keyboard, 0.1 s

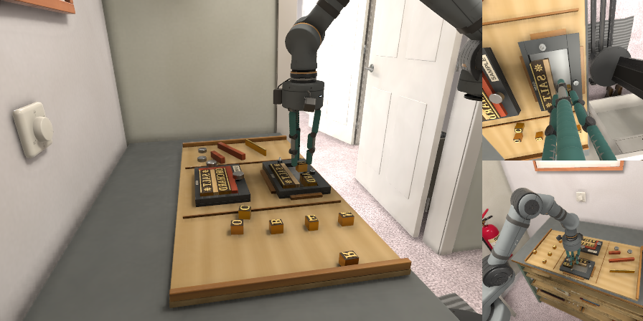R 147 299 759, 0 100 -1, 74 1 68, 31. Base. Camera 1182, -1 37 93, 100 3 0

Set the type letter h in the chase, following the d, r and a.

> d2 f1 w6 e1 x4
